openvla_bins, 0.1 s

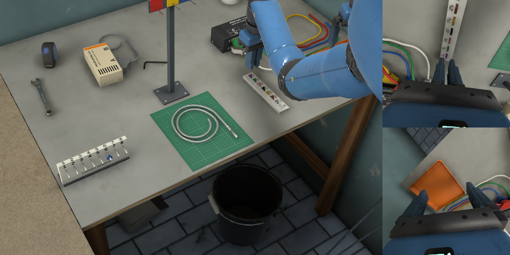R 467 -252 1442, -3 68 73, -100 3 -6, 94. L 186 -196 1479, -2 68 74, -85 37 -37, 12. Base. Camera 1013, 2 -68 -73

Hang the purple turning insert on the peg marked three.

128 128 128 128 128 128 255 128 130 130 128 128 128 71 128 128 128
